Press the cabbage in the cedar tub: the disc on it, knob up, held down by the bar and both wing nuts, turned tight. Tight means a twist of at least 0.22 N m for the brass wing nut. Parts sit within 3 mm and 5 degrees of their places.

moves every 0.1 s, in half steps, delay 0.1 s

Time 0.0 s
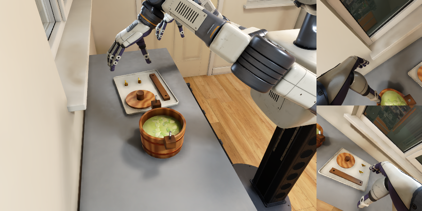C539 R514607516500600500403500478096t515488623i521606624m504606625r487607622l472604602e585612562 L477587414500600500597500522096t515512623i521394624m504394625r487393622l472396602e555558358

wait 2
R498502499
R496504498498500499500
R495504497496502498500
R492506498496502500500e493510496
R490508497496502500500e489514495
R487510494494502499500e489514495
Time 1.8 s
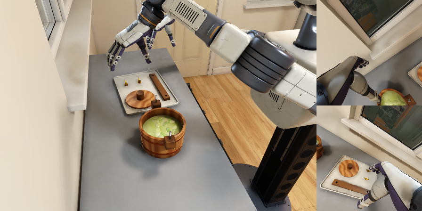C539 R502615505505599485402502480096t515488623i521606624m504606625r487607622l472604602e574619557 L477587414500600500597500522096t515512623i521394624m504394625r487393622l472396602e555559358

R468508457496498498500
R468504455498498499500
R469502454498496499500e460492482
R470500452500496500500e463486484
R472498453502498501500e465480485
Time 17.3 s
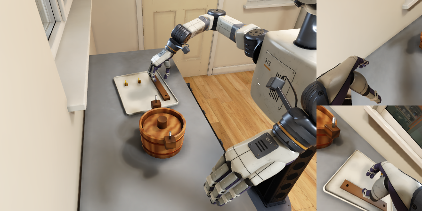C539 R501648488500600500405500467040t515519624i524575625m506575625r490540567l479539560e575602560 L541602315500600500597500522096t515512623i521394624m504394625r487393622l472396602e631590286

R497560565
R498548548500500500500
R498536535
R498520517
hold
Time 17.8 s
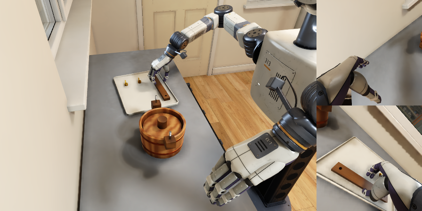C539 R500661502499600500406499467040t515519624i524575625m506575625r490540567l479539560e585598563 L541602315500600500597500522096t515512623i521394624m504394625r487393622l472396602e631590286

hold
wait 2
R499506497
R496516498
R496526498
R498530499t500504500i500495500m500496500
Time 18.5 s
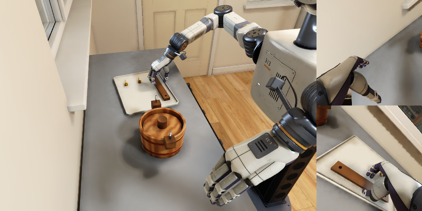C539 R500663501499600500406499467040t515519624i524575625m506575625r490540567l479539560e585599563 L541602315500600500597500522096t515512623i521394624m504394625r487393622l472396602e631590286

R500524500
R500514500t500504500i500495500m500496500
R500506500t500503500i500495500m500496500
Rt500503500i500495500m500496500
Rt500498500i500501500m500496500
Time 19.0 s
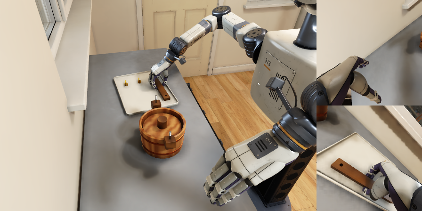C539 R500668501499600500406499467031t515524624i524569625m506570625r490540567l479539560e584600563 L541602315500600500597500522096t515512623i521394624m504394625r487393622l472396602e631590286

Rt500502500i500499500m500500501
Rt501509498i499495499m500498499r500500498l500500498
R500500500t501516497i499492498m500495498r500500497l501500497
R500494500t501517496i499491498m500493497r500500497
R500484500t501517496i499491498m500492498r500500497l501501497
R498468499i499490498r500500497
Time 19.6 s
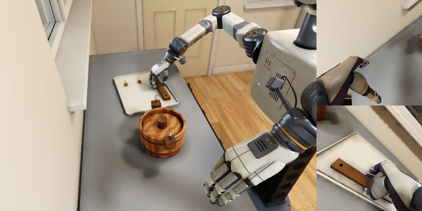C539 R500667501499600500406499467027t515525624i524567625m506568625r490540564l479539557e584599563 L540602315500600500597500522096t515512623i521394624m504394625r487393622l472396602e631590286

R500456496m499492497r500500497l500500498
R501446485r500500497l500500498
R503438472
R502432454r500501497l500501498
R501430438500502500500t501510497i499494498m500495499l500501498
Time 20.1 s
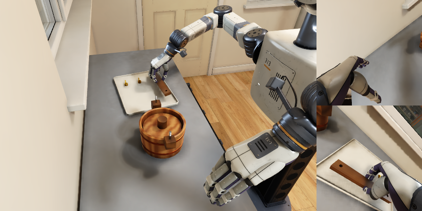C539 R500656499499600500406499467014t515533622i523561625m506563623r490540559l479540554e584599563 L541602316500600500597500522096t515512623i521394624m504394625r487393622l472396602e631590286

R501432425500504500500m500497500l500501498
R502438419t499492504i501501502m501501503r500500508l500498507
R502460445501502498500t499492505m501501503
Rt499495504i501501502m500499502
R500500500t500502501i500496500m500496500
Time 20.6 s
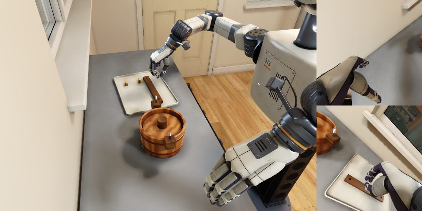C539 R500640481499600500405499469008t515536623i523558625m506560625r491540564l479539558e570603558 L540602315500600500597500522096t515512623i521394624m504394625r487393622l472396602e631590286

Rt500506500i500495500m500495500
Rt500506500i500495500m500495500
Rt500501500i500499500m500501500
R493504510t500484500i500517500m500516500
R483508525t500478500i500519500m500519500
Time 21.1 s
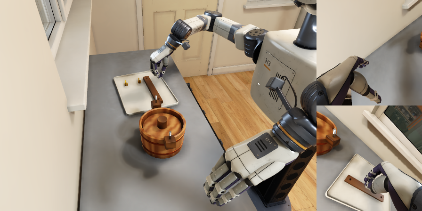C539 R500640481500600500405500469000t515540625i523553625m506554625r490541566l478539560e569603558 L540602315500600500597500522096t515512623i521394624m504394625r487393622l472396602e631590286

R473528540500498500500i500517500m500516500
R465552548i500509500m500507500
R467572544500498500500i500504500
R473578536500498500500
R483570525500498500500
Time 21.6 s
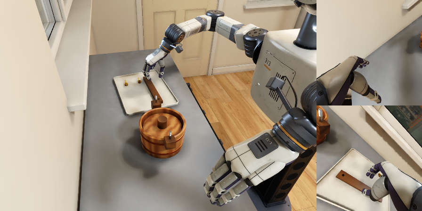C539 R494649491500600500405500468041t515519625i524575626m506575625r490541566l478539560e573603559 L541602316500600500597500522096t515512623i521394624m504394625r487393622l472396602e631590286

R490552515
R496530507
R498512504
hold
hold
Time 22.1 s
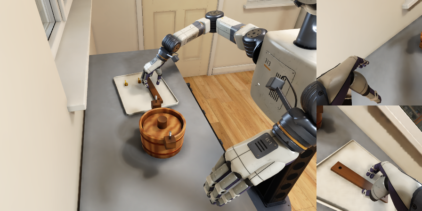C539 R491661495500600500406500467041t515518625i524575626m506575625r490541566l478539560e574604559 L541602315500600500597500522096t515512623i521394624m504394625r487393622l472396602e631590286

hold
R500508500
R500516500
R500526500
R498528499t500507500i500494500m500495500
R498524499
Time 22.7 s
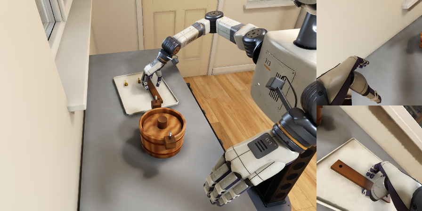C539 R491665495500600501406500467041t515519625i524575626m506574625r490541566l478539560e574605559 L541602315500600500597500522096t515512623i521394624m504394625r487393622l472396602e631590286

R500516500t500506500i500494500m500495500
Rt500505500i500494500m500495500
Rt500500499i500499500m500495500
Rt500505499i500497499m500498499
Rt501512497i499495498m500497498r500500498l501501498
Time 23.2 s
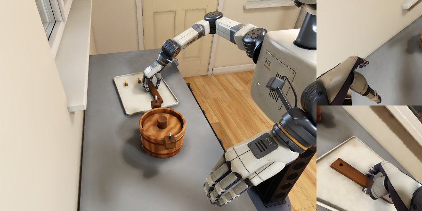C539 R491668495500600501406500467030t515523625i524568626m507568626r490541566l478539560e573606559 L541602315500600500597500522096t515512623i521394624m504394625r487393622l472396602e631590286

Rt501519495i499492498m499495497r500500497
Rt501519495m499493498l501500497
R500492500i499491498r500500497l500500498
R500482500t502517496l500500498
R500466500r499500497l500500498
R501450498m500492497r499500497l501501498
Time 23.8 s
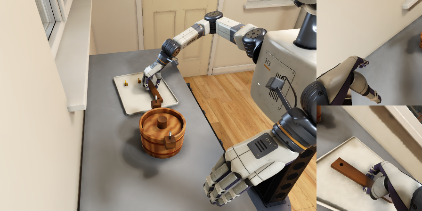C539 R491666495500600500406500467027t515526624i524568625m506568625r491541562l479540556e573605559 L540602315500600500597500522096t515512623i521394624m504394625r487393622l472396602e631590286

R502434492
R503424486r500501497l500501498
R503420475
R504422464500502500500
R505424453r500501499l500501498
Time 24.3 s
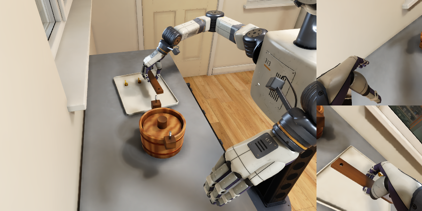C539 R491649492500600500406500467027t515526624i524568625m506568625r490541558l478541553e573604559 L541602315500600500597500522096t515512623i521394624m504394625r487393622l472396602e631590286

R506428443498504499500
R509434431e436500466
R510438420500502500500r500501499e428496460
R512442412502502501500
R514448404501504498500
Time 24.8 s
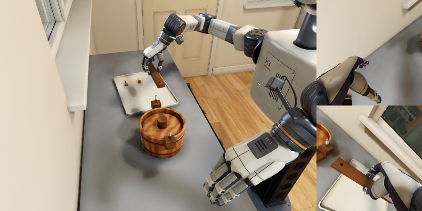C539 R493631476500600500405500469027t515526624i524568625m506568625r490542556l478542551e559604552 L541602316500600500597500522096t515512623i521394624m504394625r487393622l472396602e631590286

R514456395
R514464391500502500500
R515470387500502500500
R516478390500504500500
R515486387
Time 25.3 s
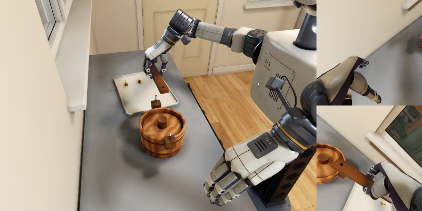C539 R497620448500600500404500472027t515526624i524568625m506568625r490543556l478542551e536602532 L540602315500600500597500522096t515512623i521394624m504394625r487393622l472396602e630590286

R515492387500502500500e445480399
R516502390500504500500
R516512392
R515522402
R512528417
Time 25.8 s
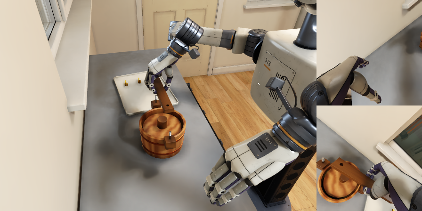C539 R502619419501600501403501475027t515526624i524568625m506568625r490543556l478542551e522599504 L541602315500600500597500522096t515512623i521394624m504394625r487393622l472396602e631590286

R509532442
R505530462
R503518484
R502506496
hold
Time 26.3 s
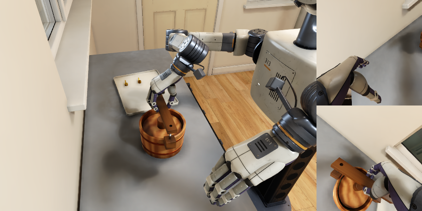C539 R504626405501600501403501475027t515526624i524568625m506568625r490543556l478542551e519602491 L540602315500600500597500522096t515512623i521394624m504394625r487393622l472396602e631590286

hold
hold
R500504500499502502500
R500508500
R499508502
R497508501
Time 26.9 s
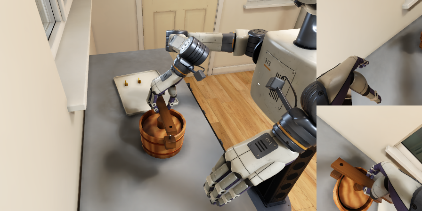C539 R504627405500600500403500476027t515526624i524568625m506568625r490543556l478542551e519602491 L541602315500600500597500522096t515512623i521394624m504394625r487393622l472396602e631590286

R500510500
R500512500
hold
hold
hold
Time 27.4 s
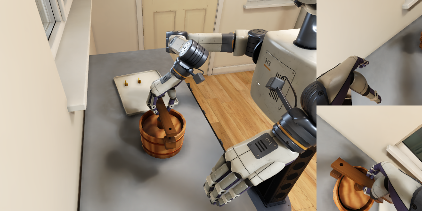C539 R503629405500600500403500476027t515526624i524568625m506568625r490543556l478542551e519604491 L541602315500600500597500522096t515512623i521394624m504394625r487393622l472396602e631590286

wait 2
R500512500
R500524500
R500530500e501510507
R500528500
R500520500
R502512501t501513497i499493498m500494498
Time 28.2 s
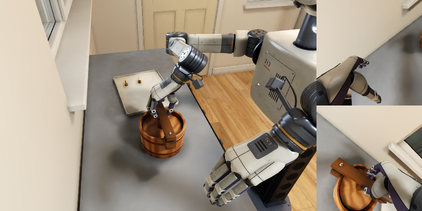C539 R503635405500600500403500476027t515526624i524568625m506568625r490543556l478542551e519606492 L540602315500600500597500522096t515512623i521394624m504394625r487393622l472396602e630590286

R500506500t500504499i500498499m500498499
R500504500t500499500i500501500m500501500
Rt500497500i500503500m500503500
Rt500495500i500505500m500505500
Rt500494500i500505500m500506500r500500503l500498504
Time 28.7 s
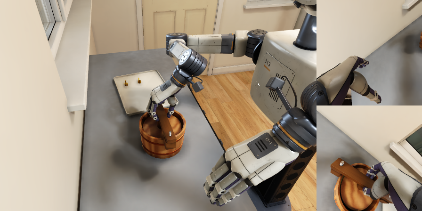C539 R503637405500600500403500476031t515524624i524570625m506570625r490543556l478542551e519607493 L540602315500600500597500522096t515512623i521394624m504394625r487393622l472396602e630590286

Rt500496500m500503500r500499504l500499503
Rt500499500r500498507l501498506
hold
Rr500501503l500500503
Rr500500502l500500502
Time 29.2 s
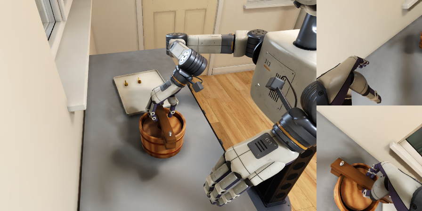C539 R503637405500600500403500476041t515519624i524574625m506575625r490541563l479539557e519607493 L541602315500600500597500522096t515512623i521394624m504394625r487393622l472396602e630590286

hold
R500492500
R500482500r500499501l500500501
R500468500
R499460502r500500501
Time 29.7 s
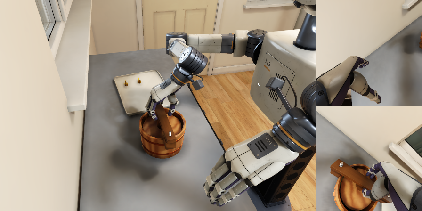C539 R503635405500600500403500476040t515519624i524574625m506575625r490540565l478539559e519606492 L541602315500600500597500522096t515512623i521394624m504394625r487393622l472396602e630590286

R497456510
R493458523
R489468546
R482478564500498500500
R476492584e523496585
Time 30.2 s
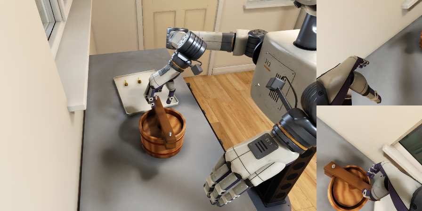C539 R502624412499600500403499475040t515519624i524574625m506575625r490540566l478539559e520602496 L541602315500600500597500522096t515512623i521394624m504394625r487393622l472396602e630590286

R472502598500496500500t500505500i500495500m500495500
R470512606
R470520606500498500500t500505500i500495500m500495500
R470524606501498498500t500501500i500499500m500500501
R470528606501496498500t501509498i499495499m500496499r500500499l501500499
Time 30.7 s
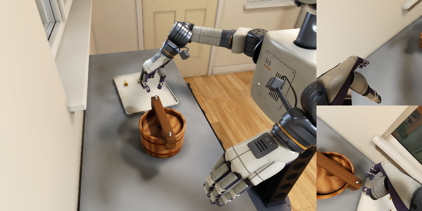C539 R494627438499600500404499473030t515524624i524569625m506569625r490540566l478539559e529604521 L541602316500600500597500522096t515512623i521394624m504394625r487393622l472396602e631590286

R471532604500496500500t500502500i500498500m500497500r499500500l501500500
R471536604t500509498i500495499m500495498r500500499l500500499
R471538604500498500500t499497500i500501500m500501500r500500501l500500501e573500574
R472538602500498500500t500497501m500501501
R472540602500498500500i500502501m500501501
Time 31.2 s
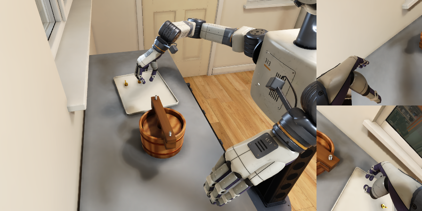C539 R486636465500600500405500470022t515529623i523566625m506566624r490540566l479539559e546607543 L541602315500600500597500522096t515512623i521394624m504394625r487393622l472396602e631590286

R473544600500496500500
R471546599
R471550599502498501500
R472552598500498500500
R474552594500496500500
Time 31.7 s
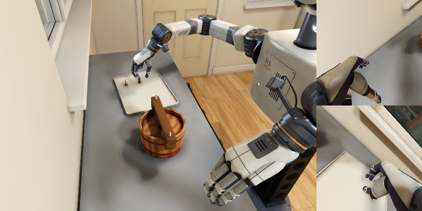C539 R479648492500600500405500468026t515526625i523567626m506567625r490540566l479539560e562607554 L541602315500600500597500522096t515512623i521394624m504394625r487393622l472396602e631590286

R475552588
R478548576
R484540559
R489528539
R495514520
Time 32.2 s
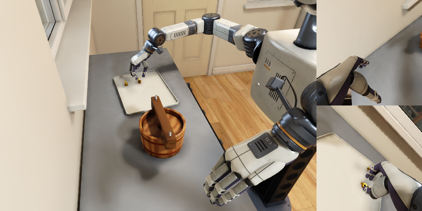C539 R473660512500600500406500466026t515526625i523567626m506567625r490540566l479539560e569606557 L541602316500600500597500522096t515512623i521394624m504394625r487393622l472396602e631590286

R499504506
hold
hold
hold
R500508500
R499516497
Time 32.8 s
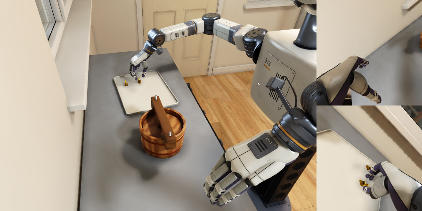C539 R473661513500600500406500466026t515526625i523567626m506567625r490540566l479539560e569606557 L541602315500600500597500522096t515512623i521394624m504394625r487393622l472396602e631590286

R499526497
R500530500t500506500i500494500m500495500
R500526500
R500514500t500506500i500494500m500495500
R500506500t500505500i500494500m500495500
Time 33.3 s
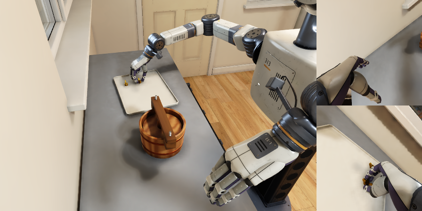C539 R473667513500600500406500466016t515531625i523562626m506562625r490540566l479539560e569608557 L541602316500600500597500522096t515512623i521394624m504394625r487393622l472396602e631590286

Rt500505500i500494500m500495500
Rt500502499i500498499m500499499
Rt500506498i499497498m500498499r500500499l500500499
Rt501511497i499495498m500496498r500500497l500500497
Rt501513496i499494498m500495498l501500497
